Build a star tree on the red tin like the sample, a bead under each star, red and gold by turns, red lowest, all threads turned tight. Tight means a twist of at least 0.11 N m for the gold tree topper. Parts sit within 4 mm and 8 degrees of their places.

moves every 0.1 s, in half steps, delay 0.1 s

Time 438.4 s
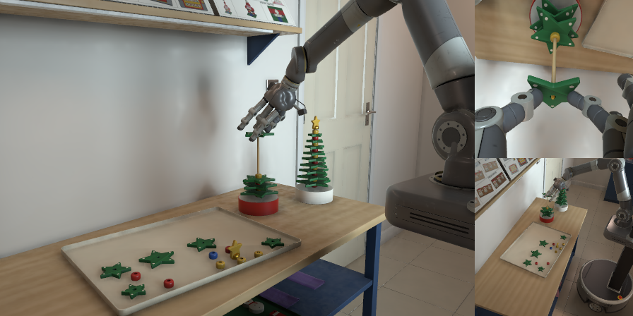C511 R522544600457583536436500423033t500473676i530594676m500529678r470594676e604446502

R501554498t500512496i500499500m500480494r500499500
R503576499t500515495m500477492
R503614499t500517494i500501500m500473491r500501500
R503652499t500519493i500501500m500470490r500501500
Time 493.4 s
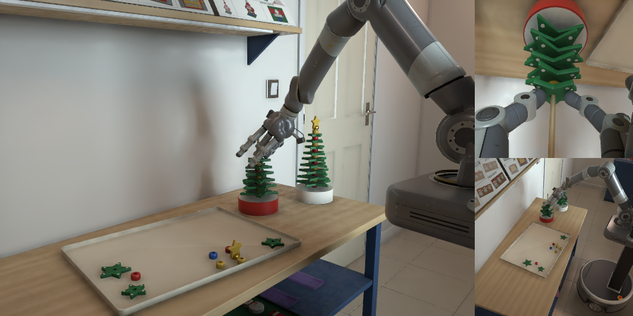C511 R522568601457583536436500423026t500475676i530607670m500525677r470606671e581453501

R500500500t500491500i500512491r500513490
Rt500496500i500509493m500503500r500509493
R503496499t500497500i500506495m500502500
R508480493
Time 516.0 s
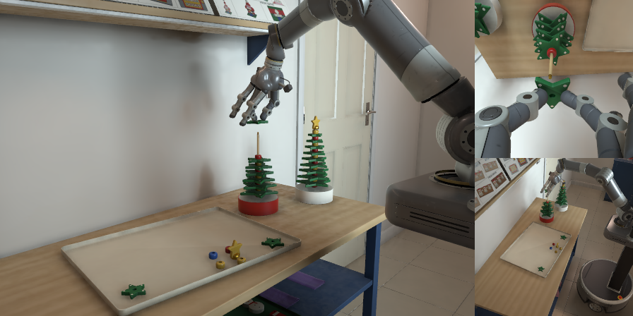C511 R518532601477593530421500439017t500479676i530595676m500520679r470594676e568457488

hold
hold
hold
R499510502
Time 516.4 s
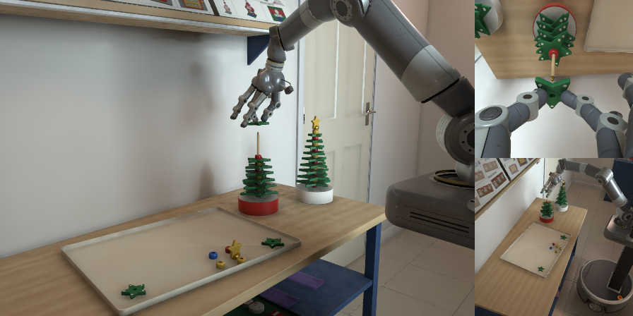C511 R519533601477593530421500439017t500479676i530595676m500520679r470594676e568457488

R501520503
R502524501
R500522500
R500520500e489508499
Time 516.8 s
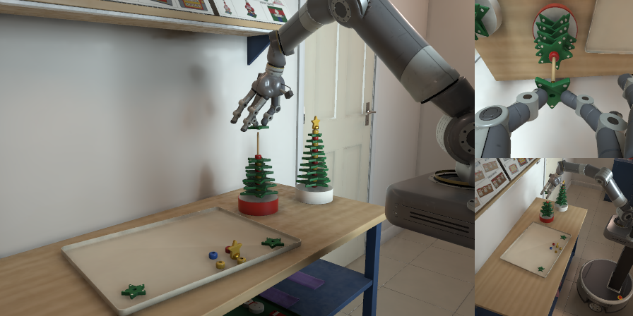C511 R519538602477593530421500439017t500479676i530595676m500520679r470594676e568457489

R500518500
R500514500
R500512500
R500514500
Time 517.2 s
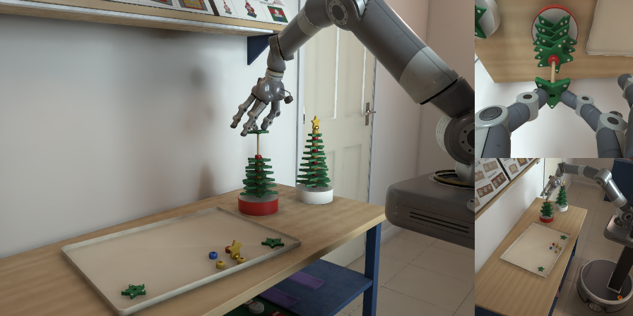C511 R519541602477593530421500439017t500479676i530595676m500520679r470594676e566459489

R500514500
hold
hold
hold
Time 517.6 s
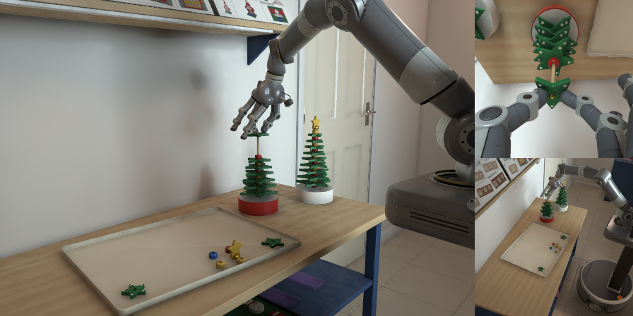C511 R519543602477593530421500439017t500479676i530595676m500520679r470594676e566459489

hold
R500516500
R500532500
R500546500
R500552500
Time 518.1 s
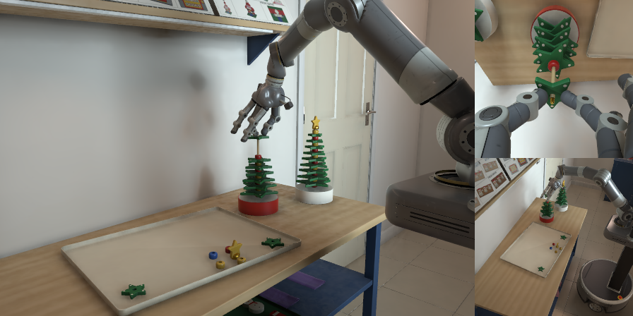C511 R519547602477593530421500439017t500479676i530595676m500520679r470594676e565460490

R501550498
R500542500e487514505
R502532501
R500522500
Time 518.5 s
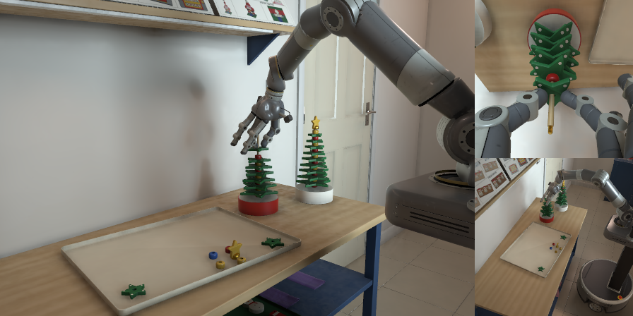C511 R519558602477593530421500439017t500479676i530595676m500520679r470594676e563462491

R503510499
hold
hold
hold
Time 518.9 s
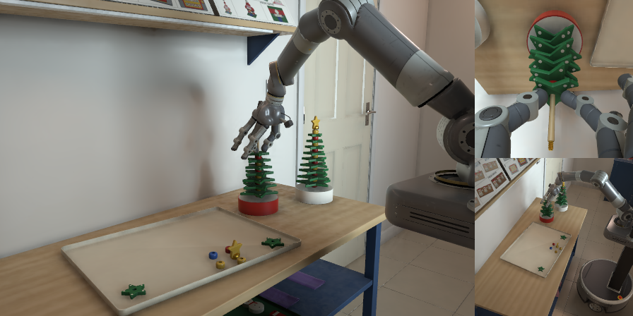C511 R519561601477593530421500439017t500479676i530595676m500520679r470594676e562463492

R499500502t500520491r500501500
R500502500t500512494i500508496m500478490r500508496
R500502500t500497498i500520489m500497496r500520489
Rt500487500i500520488m500512499r500522487
Rt500486500i500516489m500515500r500516489
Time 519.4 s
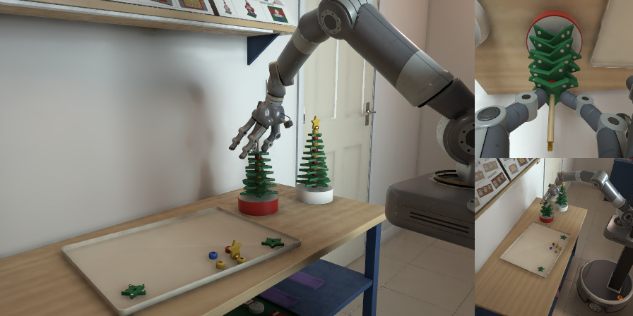C511 R519561601477593530421500439018t500477675i530608669m500519677r470608670e562463492

Ri500513489r500513490
hold
R501496498t500496500m500503500
R506482492t500498500i500502499
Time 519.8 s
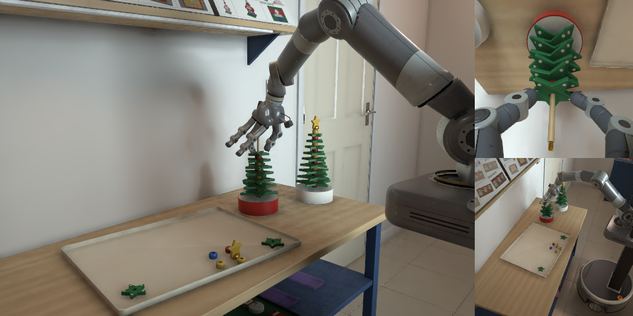C511 R519561602477593530421500439045t500465676i530623658m500534678r470624658e562463492

R514466480
R531466457500496500500
R545476435500494500500e546448451
R532496415500492500500e546452442
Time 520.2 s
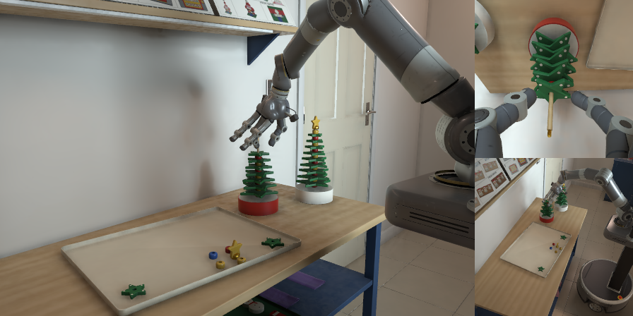C511 R524555595476592530422500437048t500463676i530625657m500535678r470624658e567457487

R508514404500490500500e540460444
R488526401500488500500e533470449
R478528403500486500500e528478456
R472532405500486500500
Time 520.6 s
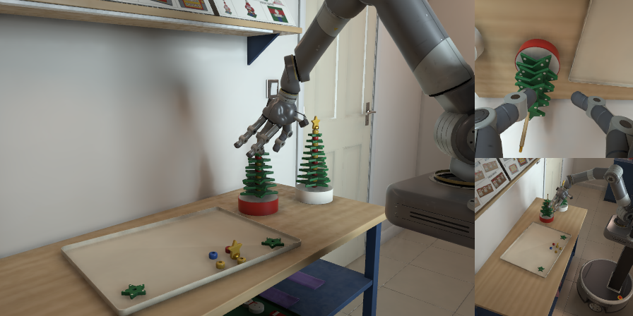C511 R524558574472592529428500431048t500463676i530624657m500535678r470624658e576448475

R469534407502486501500
R466534408502484501500
R464534409501484503500
R461536410501484503500e506496478
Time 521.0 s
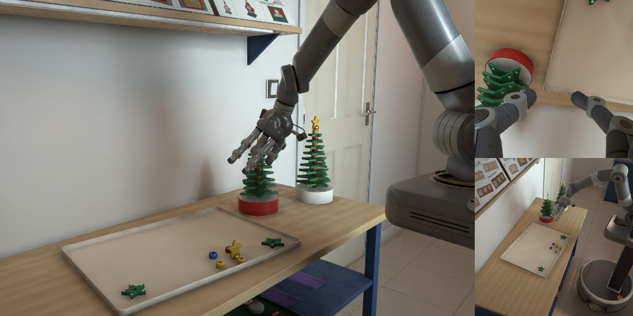C511 R517565553468591527436501423048t500463676i530624657m500535678r470624658e581445468

R461536410501482503500e499500479
R461536410501482503500e499500484
R462534413501484503500
R462534413501484503500
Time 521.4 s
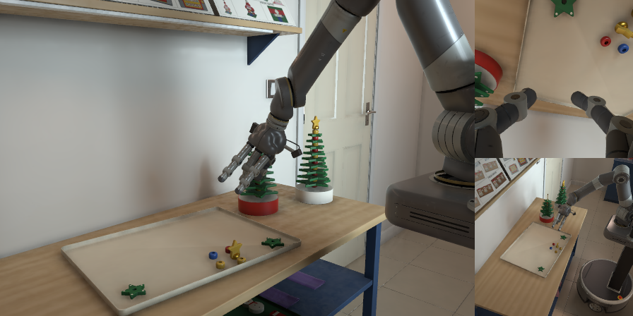C511 R508574533464590524447501415048t500463676i530624657m500535678r470624658e582444463

R460536412499484502500
R460538412499484502500
R462540413501484503500
R464542414501486503500
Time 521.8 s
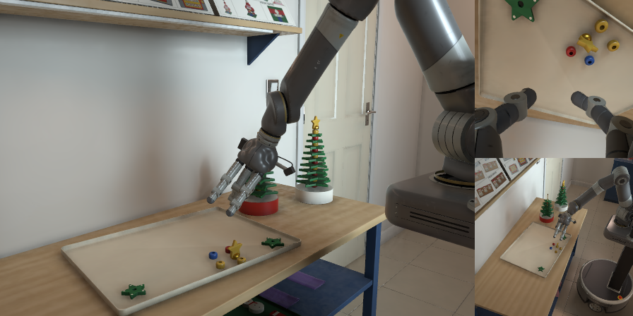C511 R499582514460589520457501410048t500463676i530624657m500535678r470624658e579446461

R463542416501486503500
R462546417499488502500
R465548425499490502500
R472550438499492502500
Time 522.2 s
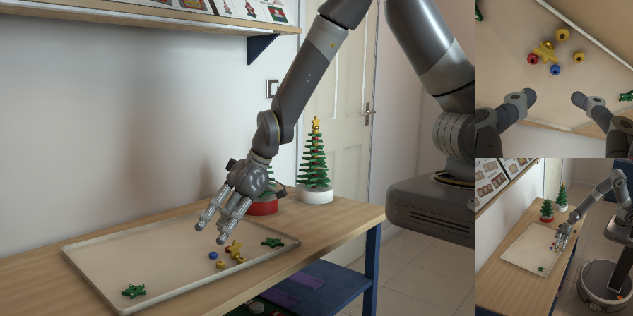C511 R491592496457589517465501406048t500463676i530624657m500535678r470624658e573449462

R480550455498494504500
R489544477
R494534495
R499518497
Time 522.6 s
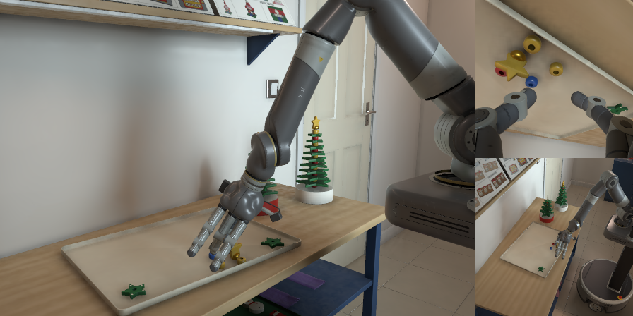C511 R487603487456588515468501405048t500463676i530624657m500535678r470624658e565455471

R500506500
hold
hold
R503516499t500504500m500496500
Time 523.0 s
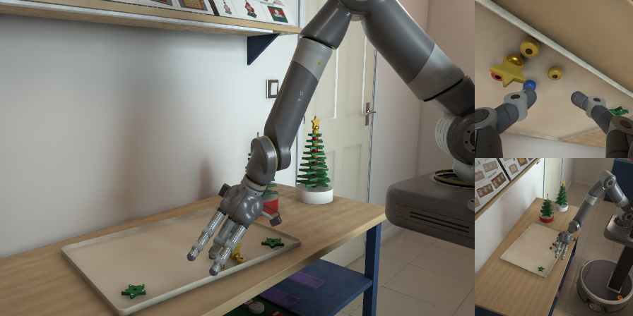C511 R487605487455588515469500405048t500463676i530624657m500535678r470624658e564457475

R507532499t500505500
R504534500t500505500m500496500
R504530500t500504500m500496500
R507526499t500503501m500496500
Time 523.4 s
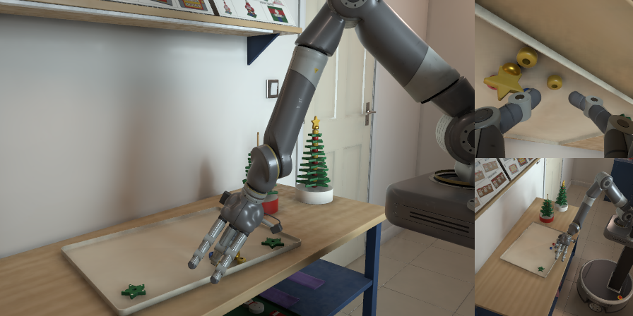C511 R487610487455588515469501405036t500471675i530624657m500531678r470624658e561460479

R506524501t500503501m500496500
R505522503t500502501m500496500
Rt500501501m500496500
R505520503t500501502m500496500
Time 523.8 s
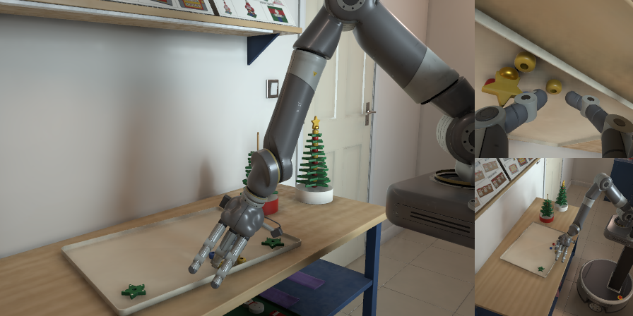C511 R487612487455588517469502405023t500479674i530624657m500526678r470624658e559461479

Rm500496500
Rt500501502m500496501
Rt500501501m500496500
Rt500502501m500495500
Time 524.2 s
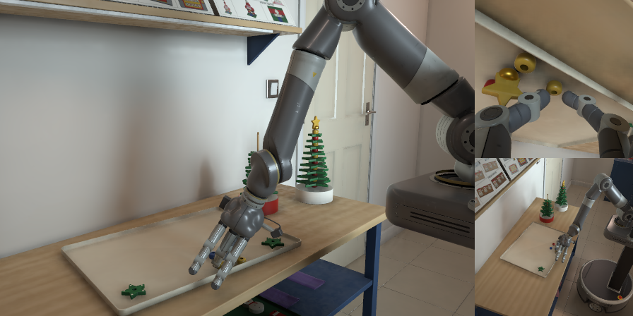C511 R487612487456588517469503405014t500483674i530624657m500521678r470624658e559461478

Rt500501502m500494500
Rt500501502m500499500
Rt500502501
Rt500491501m500500499
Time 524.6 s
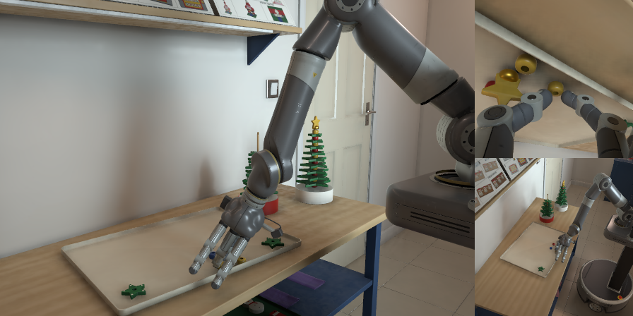C511 R487612487455588516469502405011t500486675i530624657m500521679r470624658e559462480

R503514499t500479501m500508499
R503512499t500470500m500516498
Rt500472499m500516498
R500498500m500508500
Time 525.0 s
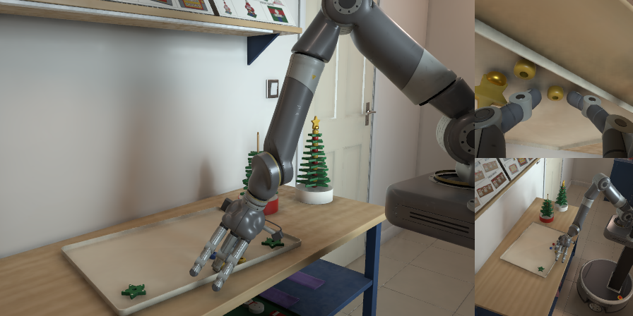C511 R488614487456588515469501405042t500466676i530624657m500532678r470624658e559463481

R500488500t500494500m500501501e510492503
R500476500t500505501m500498501e516484494
R500468500t500508501
R500464500t500507500
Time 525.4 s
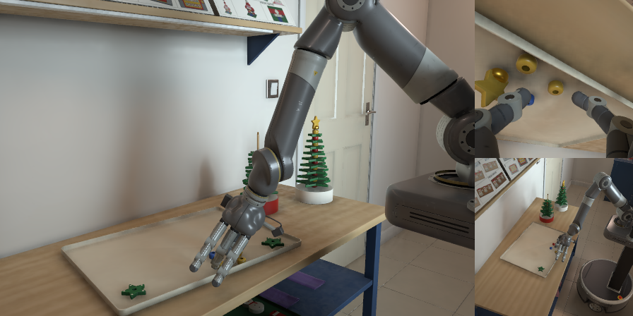C511 R488610487455588515469500405055t500457676i530624657m500535678r470624658e561461481

R500468500
R500476500
R500488500
hold
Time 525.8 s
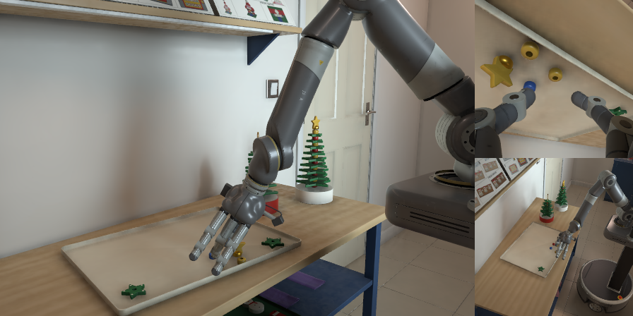C511 R488604487455588515469500405049t500462675i530624657m500535678r470624658e565456476

hold
R498516499t500503500m500496500
R497534496t500504500m500495500
R498538499t500504500m500495500
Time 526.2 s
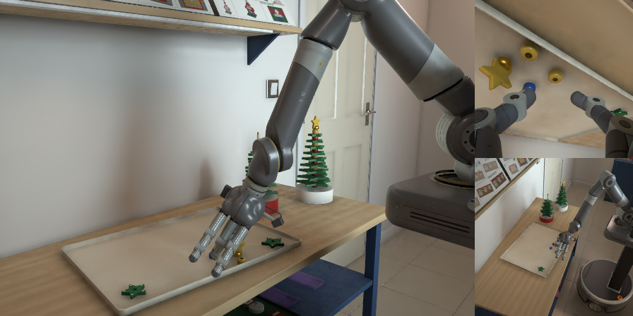C511 R488607487456588515469500405046t500463675i530624657m500533678r470624658e564457476

R500532500t500504500m500495500
R501522498t500504500m500495500
R500516500t500504500m500495500
R500510500t500504500m500495500
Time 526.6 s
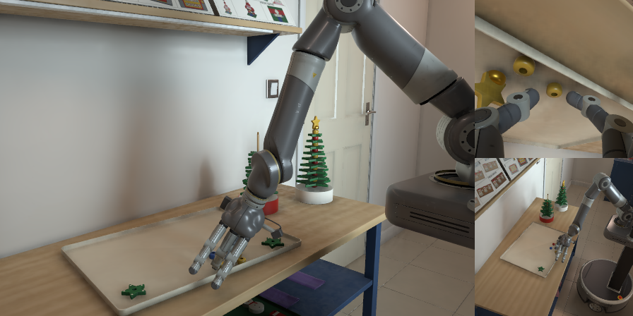C511 R487613487456588515469500405035t500468675i530624657m500527678r470624658e559462481

R500506500t500504500m500495500
Rt500504500m500495500
Rm500495500
Rt500504500m500495500
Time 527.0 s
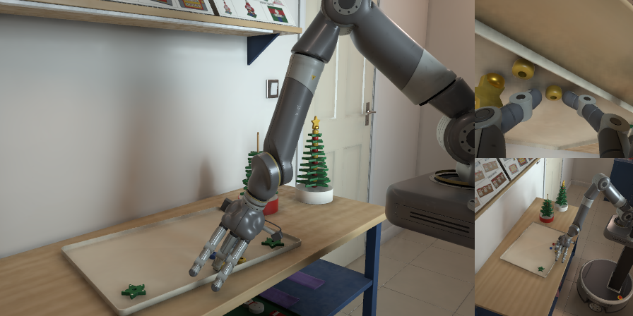C511 R487614487456588515469500405026t500471675i530624657m500521678r470624658e558463482

Rt500504500m500495500
Rt500504500m500495500
Rt500505500m500495500
Rt500503499i500499501m500495498r500500499
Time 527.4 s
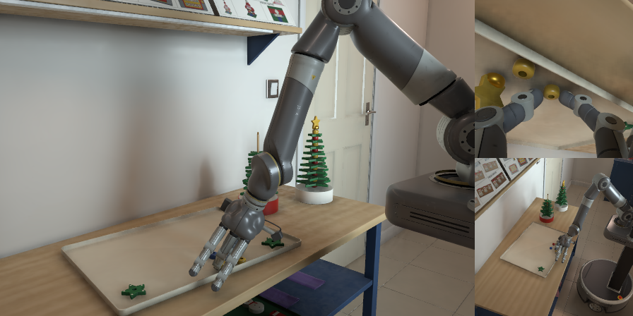C511 R487614487456588515469500405020t500473676i530624657m500516679r470624658e558463482

Rt500507498i500494505m500491496r500497502
R498500499t500510496i500493506m500486493r500493505
R500484500i500492506m500488495r500493505
R501464503t500509497i500492506m500490496r500495504e525474485
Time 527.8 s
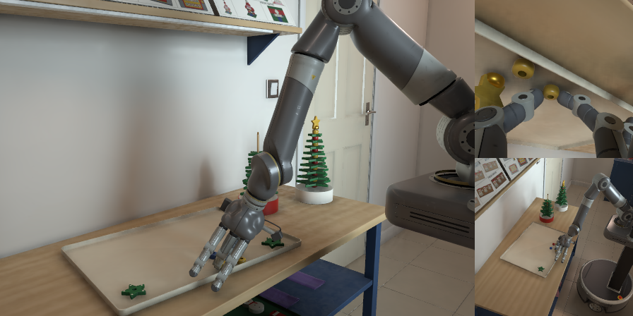C511 R487614487456588515469500405017t500474676i530619662m500514677r470614666e558463482

R504442515t500506498i500492506m500494498r500498501e539460474
R509428533t500505499i500492505m500495499r500501499e549452462
R512424548500502500500i500492505m500494498r500502499e553454454
R515426561500506500500m500492497r500498501
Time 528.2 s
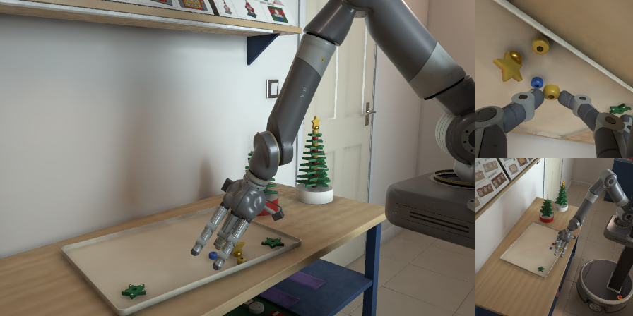C511 R489600491455588515469500405018t500474676i530608669m500516678r470609669e567455476

R516430572501508498500t500506498i500493504m500490496r500496502
R518432578501510498500t500507498i500493504m500489496r500496503
R519434580500510500500t500509497i500494503m500488495r500494503
R519436585500512500500i500495502m500487495r500496502
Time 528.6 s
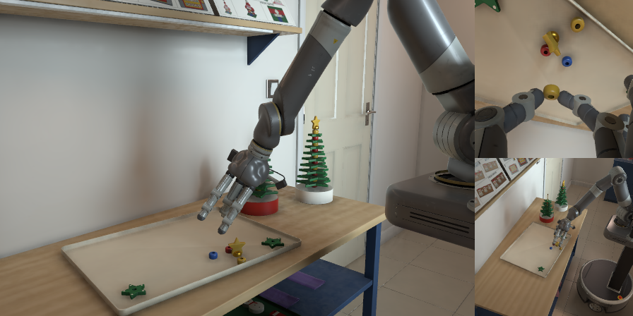C511 R492584507456588517463500407017t500474676i530601674m500515678r470607671e577447466

R518440586501512498500t500510497m500486495r500499501
R519442585501512498500i500497501r500497502
R520442587503514499500i500498501r500498501e512494493
R522442588503514499500t500508498m500489496r500502499e509496495
